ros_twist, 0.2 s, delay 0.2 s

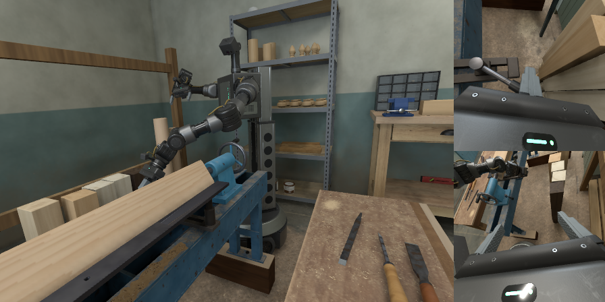R 421 -60 1068, 29 74 -61, 88 -45 -13, 110. L 687 544 718, 63 34 -70, 47 -88 0, 0. Camera 587 1489 1082, -28 -93 -23, -95 30 -6

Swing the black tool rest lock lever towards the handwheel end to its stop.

right_twist: {linear: {x: 0.000, y: 0.001, z: 0.000}, angular: {x: 0.00, y: 0.00, z: 0.00}}
right_gripper: {position: 0.110}
left_twist: {linear: {x: -0.088, y: 0.011, z: -0.001}, angular: {x: 0.00, y: 0.00, z: 0.00}}
left_gripper: {position: 0.000}
